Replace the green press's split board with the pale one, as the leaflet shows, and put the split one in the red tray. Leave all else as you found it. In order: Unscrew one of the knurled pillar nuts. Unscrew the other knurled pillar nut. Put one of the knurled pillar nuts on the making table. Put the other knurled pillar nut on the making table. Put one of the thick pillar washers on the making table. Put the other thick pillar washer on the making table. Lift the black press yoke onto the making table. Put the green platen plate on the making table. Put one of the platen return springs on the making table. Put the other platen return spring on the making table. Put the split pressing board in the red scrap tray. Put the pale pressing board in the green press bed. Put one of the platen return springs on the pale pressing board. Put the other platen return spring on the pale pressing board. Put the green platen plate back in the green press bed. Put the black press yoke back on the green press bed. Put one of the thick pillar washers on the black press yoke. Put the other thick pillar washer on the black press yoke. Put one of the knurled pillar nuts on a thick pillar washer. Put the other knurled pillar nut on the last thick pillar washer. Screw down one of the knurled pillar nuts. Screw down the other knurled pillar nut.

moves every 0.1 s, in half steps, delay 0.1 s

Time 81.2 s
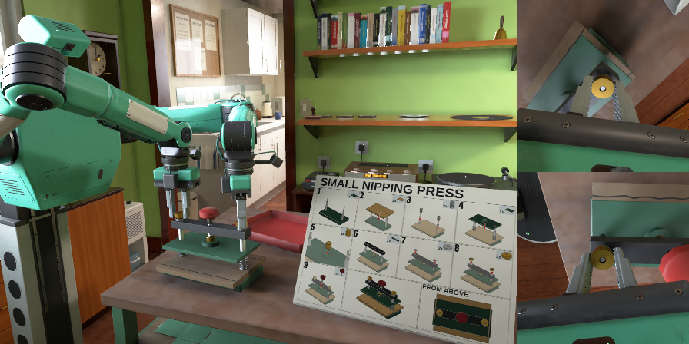C512 R444584512500600499599500484029e399494439 L487584490500600500519500402028e481523583

R496500505501482498509 L497496500500482500500
R497500500500572500500e501486511 L497496500500572500500
R497498500500610500500 L497500500500610500500
R499498502500616500500 L499500502500616500500
R497500500500616500500e498472517 L499498502500616500500
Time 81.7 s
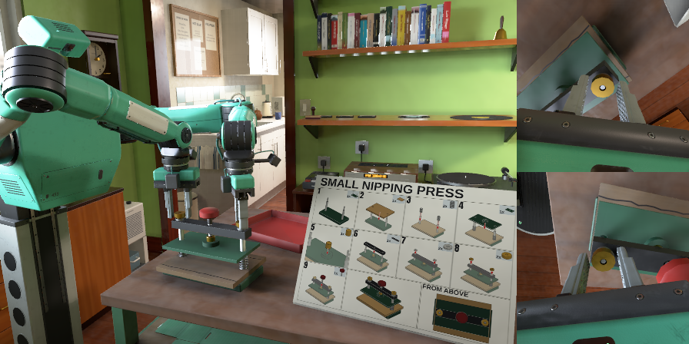C512 R444584513500600500597500477038e398493439 L487584490500600500512500401039e481524583

R498498499501618498500 L497498500500618500500
R497498500500616500500e496466523 L497498500498618499500
R496498502500616500500 L497498500498618499500
R499496502500618500500 L499498502500616500500
R499496502500618500500e497464531 L497498500500616500500e500498494
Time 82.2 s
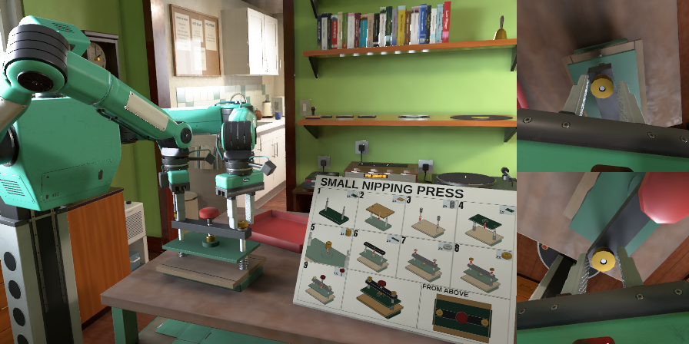C512 R444584513500600500511500401038e397482447 L487584490500600500410500456039e481525583

R497498500500616500500 L497498500500618500500
R497498500500614500500 L497498500500616500500
R497498500500618500500e495460543 L497498500500618500500
R497498500500600500486 L497498500500600500486
R497498500500518500500 L497498500500518500500
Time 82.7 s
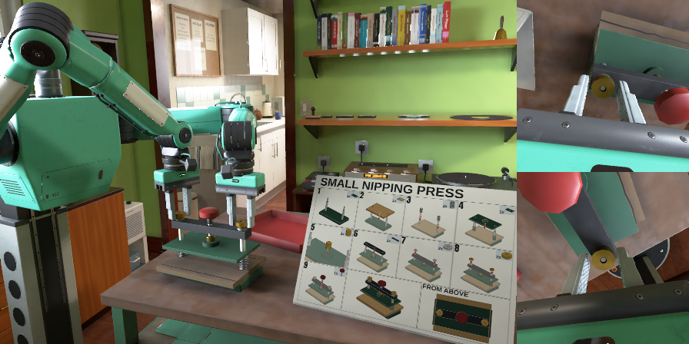C512 R444584513500600500422500438038e396472456 L487584490500600500415500552039e481525582

R497498500500428500500 L497498500500428500500
R498498499501390498500 L497498500500390500500
R500498500501382498500 L497498500500382500494
R500498500500382500495 L497498500500382500500
R499500502500382500500e509544465 L497498500500384500500
